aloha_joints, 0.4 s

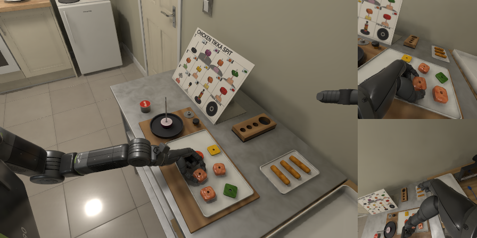R joints 91 56 -42 98 -98 90 -84, 505 -259 503, 28 77 -57, 81 -51 -29, 96, tips 15 -12 123, 21 106 124, 4 106 125, -13 107 122, -28 104 102. L joints 14 12 -34 102 9 -46 75, 492 -18 37, 23 -75 -62, -96 -29 0, 25, tips 15 -19 124, 15 -73 126, 6 -44 67, -10 -40 59, -21 -40 53. Torso joints 389. Camera 189 -271 675, 45 55 -70, 78 -62 2
[0.241, 0.208, -0.589, 1.773, 0.161, -0.802, 1.304, 0.26, 0.015, -0.019, 0.124, 0.015, -0.073, 0.126, 0.006, -0.044, 0.067, -0.010, -0.040, 0.059, -0.021, -0.040, 0.053, 1.582, 0.980, -0.727, 1.704, -1.713, 1.565, -1.463, 1.00, 0.015, -0.012, 0.123, 0.021, 0.106, 0.124, 0.004, 0.106, 0.125, -0.013, 0.107, 0.122, -0.028, 0.104, 0.102, 0.389]

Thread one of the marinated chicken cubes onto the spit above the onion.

[0.308, 0.273, -0.532, 1.914, 0.276, -0.969, 1.292, 0.11, 0.016, -0.031, 0.122, 0.017, -0.061, 0.124, 0.006, -0.045, 0.063, -0.011, -0.042, 0.056, -0.021, -0.041, 0.051, 1.583, 0.979, -0.727, 1.704, -1.714, 1.565, -1.462, 1.00, 0.015, -0.012, 0.123, 0.021, 0.106, 0.124, 0.004, 0.106, 0.125, -0.013, 0.107, 0.122, -0.028, 0.104, 0.102, 0.389]
